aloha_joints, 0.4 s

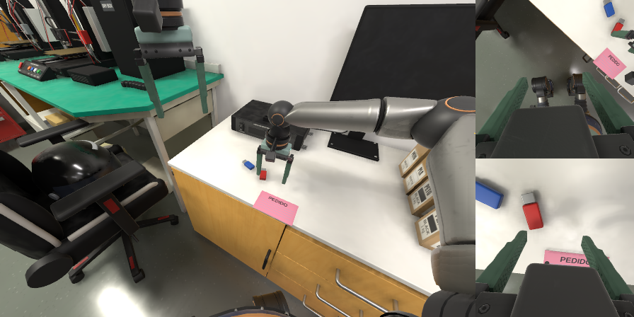R joints 108 43 -113 94 102 -79 89, 472 -229 44, -1 -2 -100, -66 -75 2, 80. L joints 137 -7 -128 44 -29 101 -140, 474 10 313, 0 0 -100, 0 -100 0, 80. Torso joints 89. Camera 122 -21 467, 73 -18 -66, -25 -97 0
[2.397, -0.120, -2.228, 0.771, -0.515, 1.758, -2.440, 1.00, 1.879, 0.744, -1.981, 1.646, 1.777, -1.381, 1.560, 1.00, 0.089]

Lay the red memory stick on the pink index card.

[2.396, -0.120, -2.228, 0.770, -0.514, 1.759, -2.441, 1.00, 1.834, 0.616, -1.959, 1.419, 1.805, -1.394, 1.169, 1.00, 0.089]
